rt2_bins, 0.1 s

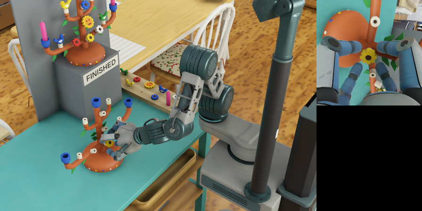R 475 292 945, 82 7 -57, 47 -66 59, 45, tips 0 -32 157, 32 0 158, 0 32 158, -33 0 157. Base. Camera -417 1143 2072, 49 -62 -62, -79 -61 -1

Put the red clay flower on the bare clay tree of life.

0 126 128 130 128 128 128 182 128 128 128 128 128 128 128 128 128 128 128 128 128 128 128
